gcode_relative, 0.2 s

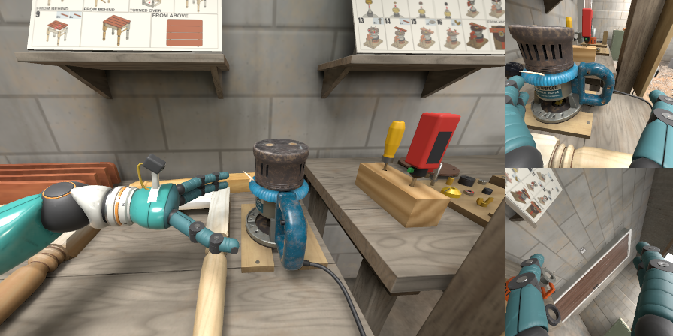R 461 -519 1157, 89 -20 41, -45 -47 76, 126, tips 0 -75 146, 12 74 147, -12 74 147. L 441 144 844, 47 -88 -12, -88 -47 -1, 126, tips 0 92 134, 12 -91 136, -12 -91 136. Base. Head 17 24. Camera 194 27 1032, 87 27 -40, 30 -96 0

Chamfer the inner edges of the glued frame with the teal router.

T2 G91 G1 X30.5 Y13.6 Z14.7 A-2.8 B-1.6 C6.1 S126.1
T2 M100 (thumb) 0.0 -3.1 2.1
T2 M100 (index) 0.0 5.2 2.8
T2 M100 (middle) 0.0 4.5 3.1
